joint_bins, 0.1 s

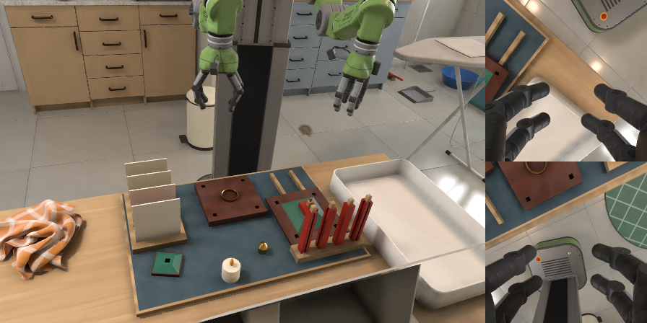R joints -3 -26 85 57 112 158 -145, 461 -173 220, 1 1 -100, -18 -98 -1, 56, tips 18 -38 147, 18 35 147, -18 35 147, -18 -35 147. L joints -1 -25 84 59 111 161 74, 460 180 220, 0 -3 -100, -80 60 -2, 45, tips 18 36 147, 18 -25 147, -18 -25 147, -18 25 147. Torso joints 786. Base. Camera 1347 -239 679, -80 13 -59, 11 99 8

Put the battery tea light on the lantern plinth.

128 128 128 128 128 128 128 90 128 121 130 128 142 131 128 142 131 128 114 131 128 128 128 129 128 128 128 59 128 126 128 128 131 128 128 131 128 128 125 128 128 128 128 128
